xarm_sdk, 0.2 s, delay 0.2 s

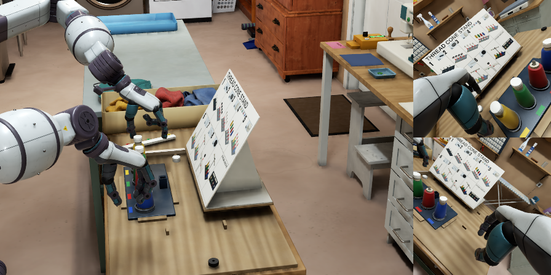R 567 -329 181, 0 0 -100, 98 22 0, 33, tips 21 31 153, 33 84 154, 9 85 154. L 650 142 141, 7 3 -100, -95 32 -6, 55, tips 21 -6 153, 22 -108 154, 8 -54 93. Base. Camera 563 -1747 971, 13 90 -41, 99 -15 -2
right.set_servo_cartesian([567.2, -328.7, 181.1, -179.8, -0.2, 102.7])
right.set_gripper_position(234)
right.move_thumb(21.1, 31.4, 153.1)
right.move_index(33.3, 84.4, 154.5)
right.move_middle(8.6, 84.7, 154.1)
left.set_servo_cartesian([650.3, 142.1, 141.4, -176.7, 3.2, -108.6])
left.set_gripper_position(391)
left.move_thumb(21.3, -5.7, 153.3)
left.move_index(21.6, -107.8, 154.5)
left.move_middle(8.2, -54.0, 92.7)
base.move(0.0, 0.0, 0.0)

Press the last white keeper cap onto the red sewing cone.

right.set_servo_cartesian([567.3, -329.1, 180.8, -179.8, -0.2, 102.7])
right.set_gripper_position(233)
right.move_thumb(20.9, 31.4, 153.1)
right.move_index(33.2, 84.3, 154.5)
right.move_middle(8.6, 84.6, 154.1)
left.set_servo_cartesian([686.1, 161.7, 121.0, -175.5, 7.3, -124.7])
left.set_gripper_position(226)
left.move_thumb(21.3, -22.4, 153.3)
left.move_index(21.6, -90.2, 154.5)
left.move_middle(8.2, -54.0, 92.6)
base.move(0.0, -0.1, 0.0)
